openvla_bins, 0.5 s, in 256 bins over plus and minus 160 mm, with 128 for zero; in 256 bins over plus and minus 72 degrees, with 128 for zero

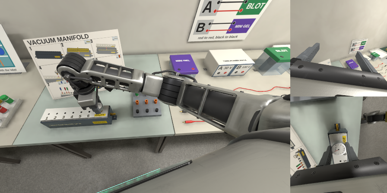R -198 42 492, 0 59 81, 20 79 -58, 39. L -204 -260 98, 40 -70 59, 91 40 -13, 110. Base. Head -18 54. Camera 539, 0 -59 -81

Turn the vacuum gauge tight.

128 128 127 128 119 115 125 128 128 128 128 128 128 255 128 128 128 128 128
